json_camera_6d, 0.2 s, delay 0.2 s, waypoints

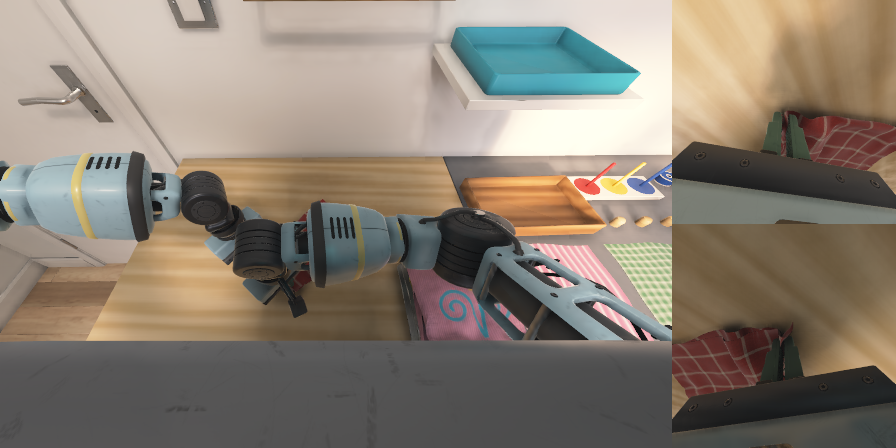R -109 134 533, 1 46 89, -66 67 -35, 4. L -183 80 569, 19 60 78, 64 -68 36, 8. Base. Head 0 55. Camera 533, 0 -57 -82
{"right": {"position": [-0.109, 0.134, 0.533], "rotation": [0.756, 0.578, -0.308, -0.655, 0.671, -0.347], "gripper": 0.004}, "left": {"position": [-0.183, 0.080, 0.569], "rotation": [-0.745, -0.430, 0.510, 0.639, -0.678, 0.363], "gripper": 0.008}, "base": [0.000, 0.000, 0.000], "head": [-0.001, 0.959]}

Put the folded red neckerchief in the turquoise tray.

{"right": {"position": [-0.104, 0.111, 0.506], "rotation": [0.756, 0.574, -0.315, -0.654, 0.672, -0.346], "gripper": 0.000}, "left": {"position": [-0.179, 0.057, 0.543], "rotation": [-0.744, -0.427, 0.515, 0.640, -0.679, 0.361], "gripper": 0.007}, "base": [0.000, 0.000, 0.000], "head": [0.000, 0.959]}
